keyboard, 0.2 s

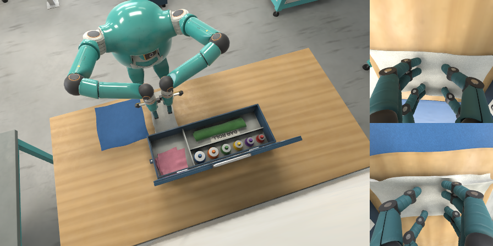R -182 1157 560, 5 100 5, -27 -4 96, 40, tips 0 -29 145, 12 28 147, -12 28 146. L -116 1157 587, -7 100 1, 25 2 -97, 40, tips 0 29 145, 12 -28 147, -12 -28 147. Base. Camera 1180, -2 92 39, 100 2 0

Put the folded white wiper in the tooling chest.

R> f2 L> f3 x1
